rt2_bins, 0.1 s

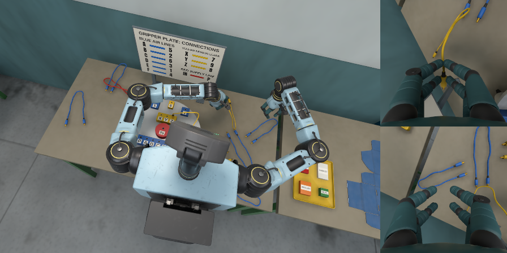R 492 -376 980, -9 -12 -99, -42 91 -7, 23, tips 19 -20 131, 19 19 131, -19 20 131, -19 -20 131. L 518 -116 955, 35 -35 -87, -71 50 -49, 0, tips 19 7 131, 19 -8 131, -19 -11 131, -19 11 131. Base. Camera -109 14 1939, 42 1 -91, 17 -98 7

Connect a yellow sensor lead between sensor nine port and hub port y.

0 128 128 128 128 128 128 203 128 128 128 128 128 128 128 128 128 128 128 128 127 121 128 127 128 125 255 128 128 128 128 128 128 128 128 128 128 128 128 128 129 131
